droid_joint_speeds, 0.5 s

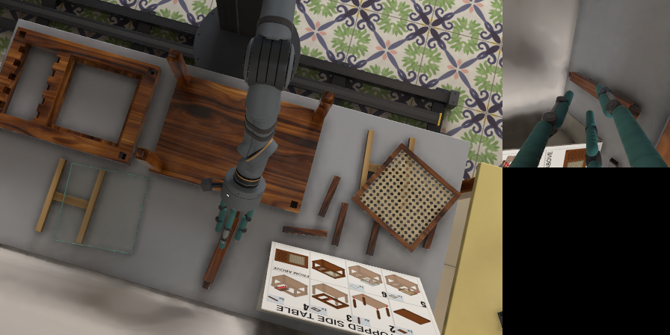R joints -63 57 72 86 30 -27 -154, 741 164 91, 70 -7 -71, -45 -82 -36, 50. Torso joints 790. Base. Camera 735 231 1350, -15 -4 -99, -28 96 0

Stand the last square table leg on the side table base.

[0.23, -0.25, 0.27, -0.35, 0.08, 0.08, -0.12, 0.61, 0.000, 0.000, 0.000, 0.000]
